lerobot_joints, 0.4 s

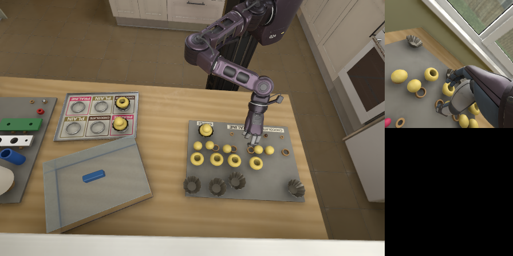R joints 80 80 -84 115 -131 75 -104, 473 -389 119, 3 -2 -100, 82 -57 4, 50, tips 12 8 105, 20 70 105, 5 71 106, -8 34 55, -18 33 50. Torso joints 648. Base. Camera 628 -788 770, -39 29 -87, 48 87 7
{"j1.pos": 79.9, "j2.pos": 80.3, "j3.pos": -83.7, "j4.pos": 114.8, "j5.pos": -130.9, "j6.pos": 75.2, "j7.pos": -104.5, "grip.pos": 62, "thumb_x.pos": 12.1, "thumb_y.pos": 7.7, "thumb_z.pos": 104.5, "index_x.pos": 19.9, "index_y.pos": 70.0, "index_z.pos": 105.5, "middle_x.pos": 5.0, "middle_y.pos": 70.7, "middle_z.pos": 105.6, "ring_x.pos": -8.3, "ring_y.pos": 33.9, "ring_z.pos": 55.1, "little_x.pos": -18.0, "little_y.pos": 33.0, "little_z.pos": 49.7, "t1.pos": 647.8, "forward.pos": 0.0, "left.pos": 0.0, "turn_left.pos": 0.0}

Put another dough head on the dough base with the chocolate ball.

{"j1.pos": 83.3, "j2.pos": 65.6, "j3.pos": -88.6, "j4.pos": 106.2, "j5.pos": -128.8, "j6.pos": 71.6, "j7.pos": -109.3, "grip.pos": 63, "thumb_x.pos": 12.2, "thumb_y.pos": 7.8, "thumb_z.pos": 104.6, "index_x.pos": 19.9, "index_y.pos": 70.2, "index_z.pos": 105.5, "middle_x.pos": 5.0, "middle_y.pos": 71.2, "middle_z.pos": 105.5, "ring_x.pos": -8.3, "ring_y.pos": 33.8, "ring_z.pos": 55.1, "little_x.pos": -17.3, "little_y.pos": 33.3, "little_z.pos": 49.2, "t1.pos": 648.1, "forward.pos": -0.1, "left.pos": -0.1, "turn_left.pos": 0.0}
